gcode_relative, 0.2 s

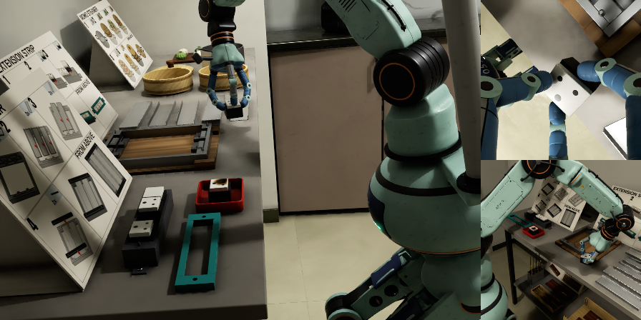R 347 -244 78, -10 45 -89, 19 -87 -46, 33, tips 0 -18 143, 27 11 146, -26 10 146. Base. Camera 272 1210 510, 4 -93 -38, -100 -1 -9

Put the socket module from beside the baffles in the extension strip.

G91 G1 X11.0 Y43.1 Z11.9 A0.2 B0.0 C12.1 S18.4
M100 (middle) 0.0 1.4 0.1
